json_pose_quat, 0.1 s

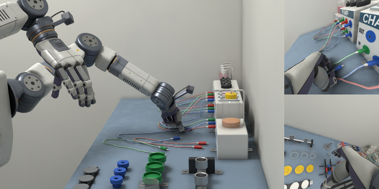R 444 76 345, 0 0 -100, 100 0 0, 96, tips 15 -12 123, 21 106 124, 4 106 125, -13 107 122, -28 104 102. L 232 827 1, 26 22 -94, 65 -76 0, 4, tips 18 -33 106, 18 -61 108, 7 -43 74, -10 -40 66, -21 -39 60. Base. Camera 1240 -638 614, -61 75 -25, 78 62 -5
{"right": {"position": [0.444, 0.076, 0.345], "rotation": [0.000, -0.707, -0.707, 0.000], "gripper": 0.096, "thumb": [0.015, -0.012, 0.123], "index": [0.021, 0.106, 0.124], "middle": [0.004, 0.106, 0.125], "ring": [-0.013, 0.107, 0.122], "little": [-0.028, 0.104, 0.102]}, "left": {"position": [0.232, 0.827, 0.001], "rotation": [0.058, -0.925, -0.340, -0.160], "gripper": 0.004, "thumb": [0.018, -0.033, 0.106], "index": [0.018, -0.061, 0.108], "middle": [0.007, -0.043, 0.074], "ring": [-0.010, -0.040, 0.066], "little": [-0.021, -0.039, 0.060]}, "base": [0.000, 0.000, 0.000]}

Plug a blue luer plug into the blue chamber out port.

{"right": {"position": [0.445, 0.077, 0.345]}, "left": {"position": [0.233, 0.827, 0.001], "gripper": 0.005, "index": [0.018, -0.062, 0.108], "middle": [0.007, -0.044, 0.075]}}
